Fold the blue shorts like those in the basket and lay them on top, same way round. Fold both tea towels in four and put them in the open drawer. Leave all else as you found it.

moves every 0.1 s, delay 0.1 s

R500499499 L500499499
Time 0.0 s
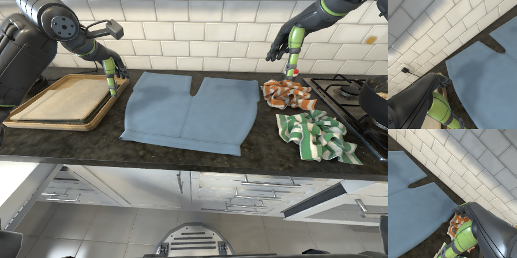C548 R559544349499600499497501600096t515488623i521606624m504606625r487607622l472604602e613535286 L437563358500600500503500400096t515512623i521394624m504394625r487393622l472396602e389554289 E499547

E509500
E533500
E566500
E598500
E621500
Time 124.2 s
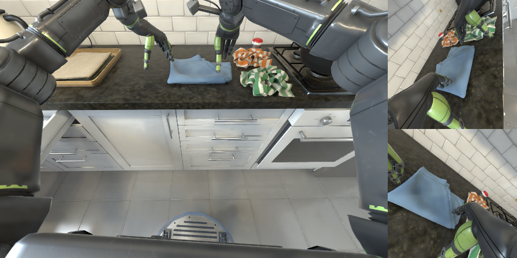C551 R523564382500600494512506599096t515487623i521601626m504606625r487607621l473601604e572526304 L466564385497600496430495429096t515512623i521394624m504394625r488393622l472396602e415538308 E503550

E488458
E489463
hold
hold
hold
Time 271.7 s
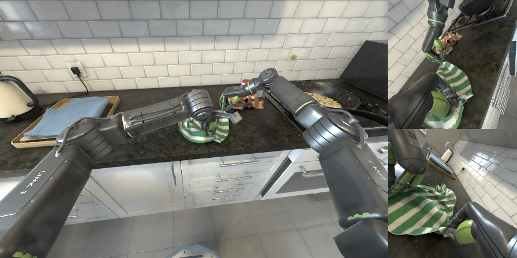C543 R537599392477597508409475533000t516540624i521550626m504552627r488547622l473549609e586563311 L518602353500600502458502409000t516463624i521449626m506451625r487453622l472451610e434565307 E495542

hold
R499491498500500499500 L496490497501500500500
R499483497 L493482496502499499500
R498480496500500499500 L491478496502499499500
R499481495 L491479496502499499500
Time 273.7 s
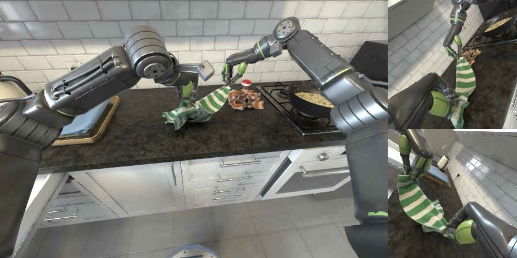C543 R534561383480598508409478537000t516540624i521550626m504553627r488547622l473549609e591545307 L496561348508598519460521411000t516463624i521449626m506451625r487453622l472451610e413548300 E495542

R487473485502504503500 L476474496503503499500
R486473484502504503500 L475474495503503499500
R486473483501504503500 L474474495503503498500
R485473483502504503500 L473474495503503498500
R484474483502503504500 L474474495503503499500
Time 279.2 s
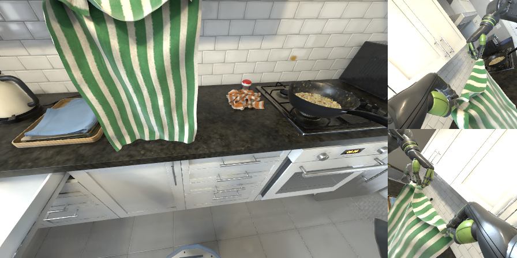C543 R498494345463587533436450558000t516540624i521550626m504552626r488547622l473549609e588511294 L444494340533587537441550436000t516462624i521449626m506452625r487453622l472451610e392531281 E495542

R500512511e502505503 L500512511
R500512512 L499512512500499499500
R500512512 L499512512
R500513513501501501500 L499513512501498500500
R500513515 L499513514502498500500
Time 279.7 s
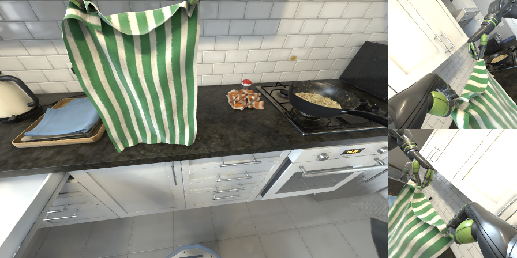C543 R498502352462586534436449558000t516540624i521550626m504552626r488547622l473549609e589514296 L443501347534586538443551435000t516462624i521449626m506452625r487453622l472451610e391536283 E495542

R500513516501501501500 L499513516501498499500
R499514518502501502500 L499514519501498499500
R499514520502501502500 L498514520502498499500
R499514521502501502500 L499513520502498498500
R499513521502502502500 L499513521502498498500
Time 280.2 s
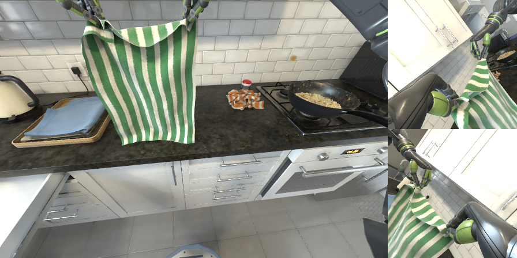C543 R497511364460584537439446557000t516540624i521550626m504552626r488547622l473549609e588521300 L442510359534584542447554435000t516462624i521449626m506452625r487453622l472451610e391543285 E495542

R499513521502502502500e496507506 L498513521502498499500
R499513520 L499512520502498499500e502507503
R499512519501501502500 L499511520502497499500
R498511519502502502500 L499511519502498499500
R499510518 L500510518502498499500
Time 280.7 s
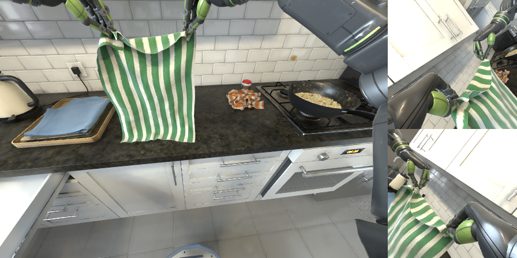C543 R495518376459582540442442558000t516540624i521550626m504552626r488547622l473549609e586525304 L440517371534582546451557434000t516462624i521449626m506452625r487453622l472451610e393547287 E495542

R499509517501501501500 L499509516502498499500
R499508515501501502500 L499508515
R499508513501501501500 L499507514501499499500
R500507513502501501500 L500507513501498499500
R500505512 L499506511
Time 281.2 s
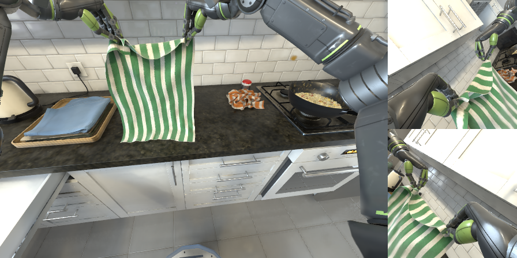C543 R494523384458581542444441558000t516540624i521550626m504552626r488547622l473549609e583528307 L440522379534581548454559434000t516462624i521449626m506452625r487453622l472451610e395550289 E495542

R500503506501501501500 L500503506501499500500
hold
L501498498
hold
hold
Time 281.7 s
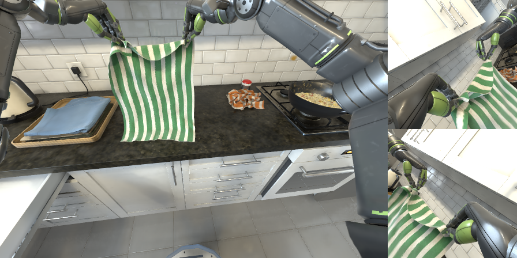C543 R494524387458580544445439557000t516540624i521550626m504552626r488547622l473549609e582530308 L439524382534580550455560434000t516462624i521449626m506452625r487453622l472451610e396551290 E495542

hold
R502499500
hold
R502499498
hold
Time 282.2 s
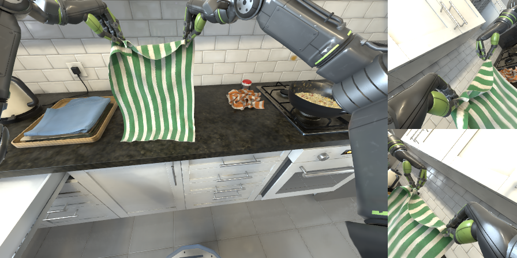C543 R495524387458580544445440557000t516540624i521550626m504552626r488547622l473549609e582530308 L439524382534580550455560434000t516462624i521449626m506452625r487453622l472451610e396551290 E495542

hold
hold
hold
hold
hold
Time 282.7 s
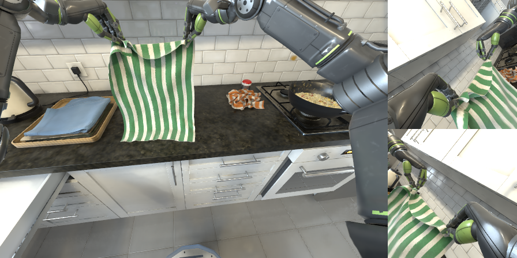C543 R495524387458580544445439557000t516540624i521550626m504552626r488547622l473549609e582530308 L439524382534580550455560434000t516462624i521449626m506452625r487453622l472451610e396551290 E495542

hold
hold
hold
hold
hold
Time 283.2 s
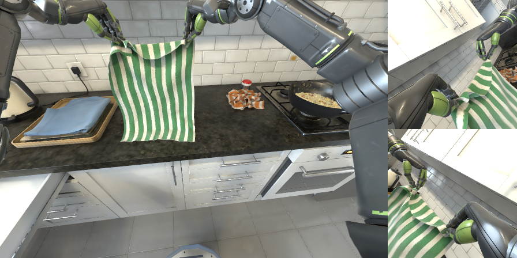C543 R495524387458580544445439557000t516540624i521550626m504552626r488547622l473549609e582530308 L439524382534580550455560434000t516462624i521449626m506452625r487453622l472451610e396551290 E495542

hold
hold
hold
R500504503 L500504503
R500509508500501500500 L500509507501501499500
R500511510501501501500e497504503 L500512510
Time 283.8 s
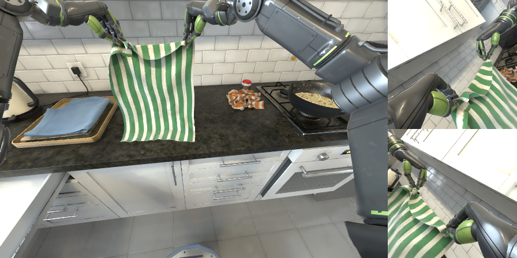C543 R494526389458580544445440558000t516540624i521550626m504552626r488547622l473549609e582531308 L439525383534580550455560434000t516462624i521449626m506452625r487453622l472451610e396551291 E495542

R500511509501501501500 L499513510
R501511509501501501500 L500512509501500500500
R500512509501501501500 L500513509
R500512509501502501500 L500513510502500499500
R500513509 L500514510
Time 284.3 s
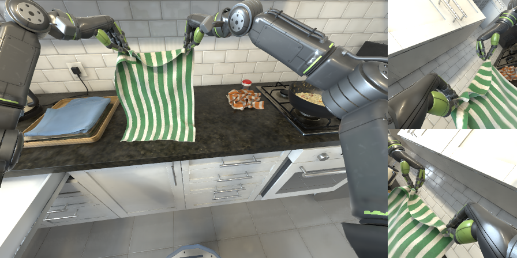C543 R494533394458578546447438558000t516540624i521550626m504552626r488547622l473549609e580534310 L438533389535579551455562436000t516462624i521449626m506452625r487453622l472451610e398555292 E495542

R499513510501501501500 L500515510
R499513510 L500515511501501500500
R500515510501501501500 L500515512501501499500
R501515511502502501500 L500516512501500499500
R501517512501502501500 L500518512502499500500
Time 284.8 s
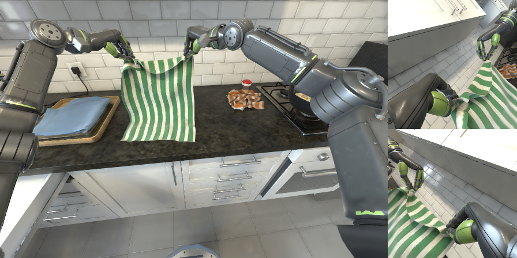C543 R493541401458577548449436558000t516540624i521550626m504552626r488547622l473549609e578539312 L438542396537577552455564437000t516462624i521449626m506452625r487453622l472451610e401560294 E495542

R500517512501501501500 L500519513502499500500
R500520513501501501500 L500520515501498499500
R500521515501501501500 L501522516501498499500
R501522516502501501500 L501524517502498499500
R501524516502501501500 L501525517502497499500
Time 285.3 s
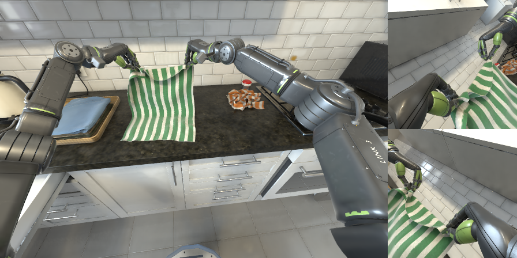C543 R493552409458576550451435558000t516540624i521550626m504552626r488547622l473549609e574546314 L438554405537575555458566438000t516462624i521449626m506452625r487453622l472451610e406564297 E495542

R501523515501502501500 L501523516
R500521512501502501500 L501521514501498500500
R501517508502501501500 L501518510502497500500
R501515505501501501500e492510501 L501516506501497500500
R500511498499500500500 L501511499499499501500
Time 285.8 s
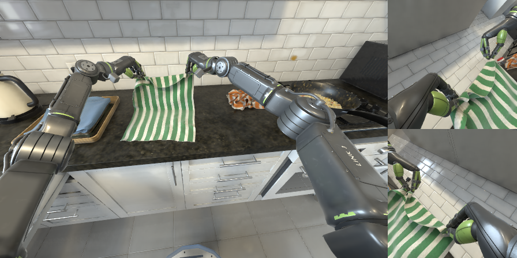C543 R493565417457574552453432557000t516540624i521550626m504552626r488547622l473549609e568555316 L438567414535574558461568437000t516462624i521449626m506452625r487453622l472451610e413568299 E495542

R500507489497499498500 L501507491497501502500
R500504479495499496500 L500505482495503503500e487502494
R500502471495499495500 L501503475494503504500
R500503465495499496500 L501502471494503504500
R501503464495499496500e521486493 L501503469494503504500
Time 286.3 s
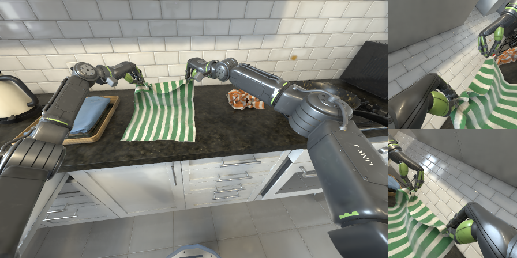C543 R493569408461580547449439561000t516540624i521550626m504552626r488547622l473549609e573552315 L438571406532580551456560434000t516462624i521449626m506452625r487453622l472451610e407571296 E495542

R501505466494499496500 L501505471494503504500
R500506469494499496500 L501506474494503504500
R500508473495499496500 L501507477494503504500
R500508476495498495500 L501507479495503504500
R500509478494498495500 L501508481495503504500
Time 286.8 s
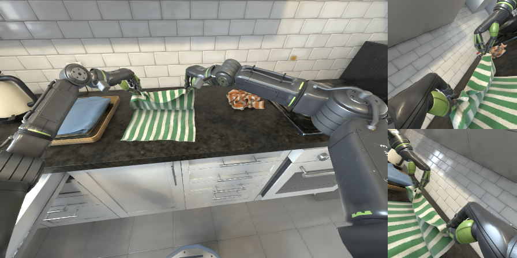C543 R494573391468587537443451566000t516541624i521551626m504552626r488547622l473549609e584547311 L438576391528587540448549430000t516462624i521449626m506452625r487453622l472451610e396574288 E495542

R499510478494499496500 L501510481494502504500
R500512479495499496500 L501510482494502504500
R500512481495499496500 L501509483495502504500
R500511482495499496500e501496499 L502509484496502504500
R500511482496499496500 L501510484496502504500
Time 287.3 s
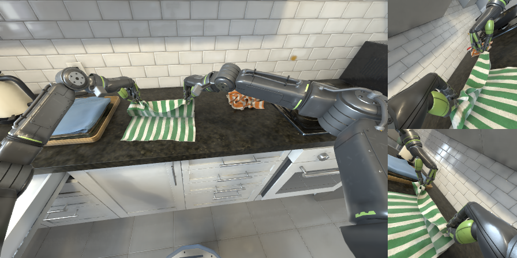C543 R493580381474592528438461568000t516541624i521551626m504552626r488547622l473549609e586547310 L438581382523592531442538428000t516462624i521449626m506452625r487453622l472451610e393575285 E495542

R500510484496499496500 L501509485495502503500
R500510485496499496500 L501509486495502503500
R500510485496498497500 L501509487496501503500
R501511486496499497500 L501509487497501503500
R501511486497499497500 L501508488497502503500
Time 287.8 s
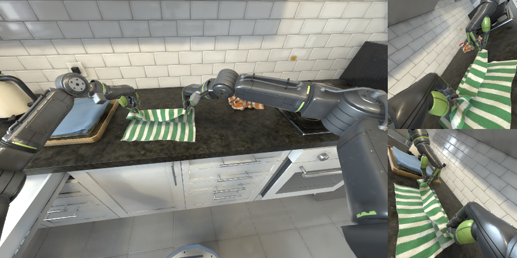C543 R493586372480596521434471569000t516541624i521551626m504552626r488547622l473549609e587546310 L438587375518596522438529427000t516462624i521449626m506452625r487453622l472451610e390576282 E495542

R500510487497499497500 L501508488496502503500e496497497
R500511487496499496500 L502509488496501503500
R500510489497499497500 L501508490497501503500
R501505493499499498500 L500504494
L501500497499500501500
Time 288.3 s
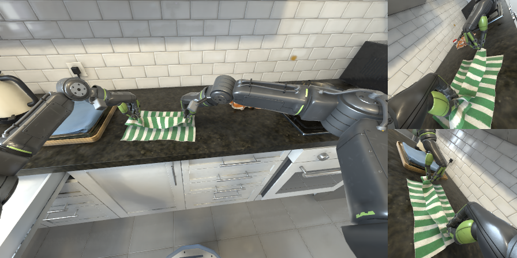C543 R493592366485598515431479570000t516542624i521551626m504552626r488547622l473549609e587547310 L438592369514598516435521427000t516462624i521449626m506452625r487453622l472451610e387575280 E495542

hold
hold
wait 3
L500499500
hold
hold
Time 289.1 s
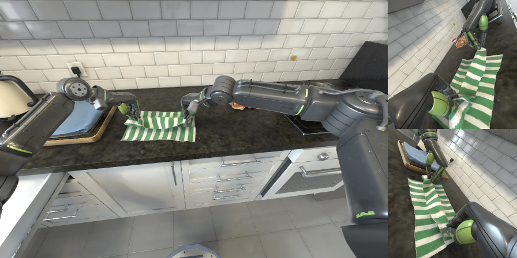C543 R494592366485598515431479569000t516542624i521551626m504552626r488547622l473549609e587547310 L438592369513598515435520427000t516462624i521449626m506452625r487453622l472451610e387575280 E495542

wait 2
R501494503501500501500 L501493503502500499500
R501488508502501502500 L501488508503499498500
R502486510502501503500 L501486510503499498500
R502486510502501503500e498494500 L501487510502499498500
R502486511503501502500e498494500 L501487510503499498500
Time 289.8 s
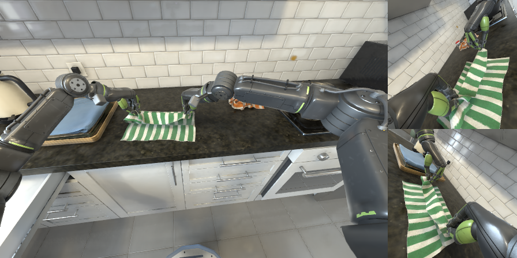C543 R494588370482597518433475570000t516542624i521551626m504552626r488547622l473549609e587546310 L438588373516597519437525427000t516462624i521449626m506452625r487453622l472451610e389574281 E495542

R501486511503501502500 L501486510503499498500
R501486511503502503500 L500486511503499498500
R502486511503502503500 L501486511503499498500
R502485512503501503500 L501486512504498497500
R501484513503501503500 L501486512504498497500
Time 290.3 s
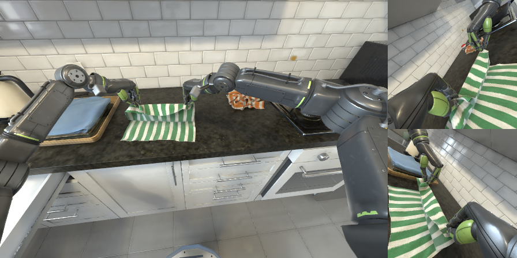C543 R494581377478595523436468570000t516541624i521551626m504552626r488547622l473549609e586545310 L438581380520595525439532427000t516462624i521449626m506452625r487453622l472451610e392572285 E495542

R501484514503501503500 L501486513504499497500
R502484514504501503500 L501485514504499497500
R502483515505502504500 L501484514504498497500
R502482515505502504500 L501482514505498497500
R502481516505501504500 L501482514506498496500
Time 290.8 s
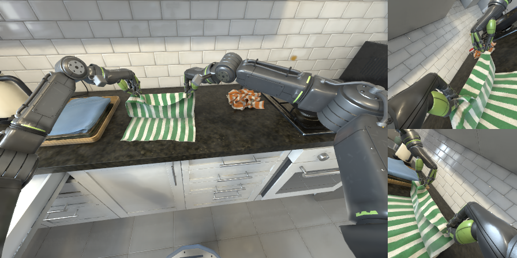C543 R494572386473591531440459569000t516541624i521551626m504552626r488547622l473549609e584544311 L439573388525591532444541428000t516462624i521449626m506452625r487453622l472451610e396570289 E495542

R501479517506501505500 L500481515506497496500
R501481518506501505500 L500483516506497496500
R502483519506501505500e492500503 L500485517506498496500
R502488520506502505500e490501504 L501490519506498496500
R502492522506502505500 L501493521506497496500
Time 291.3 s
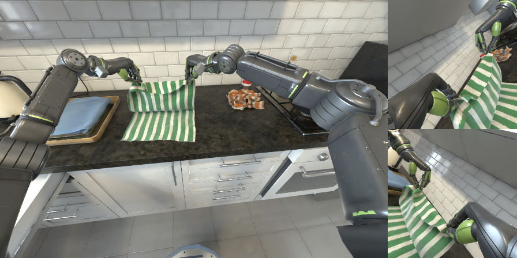C543 R494562398465584541446446565000t516541624i521551626m504552626r488547622l473549609e580544312 L439564400531584544451554431000t516462624i521449626m506452625r487453622l472451610e403567295 E495542

R502497528505501505500 L501497526506497496500
R501498531505501504500 L501500530506497496500
R501501526505501504500 L501503524505497497500
R501502515504501503500 L501505514504497498500
R501508496501500501500 L500508498502499500500
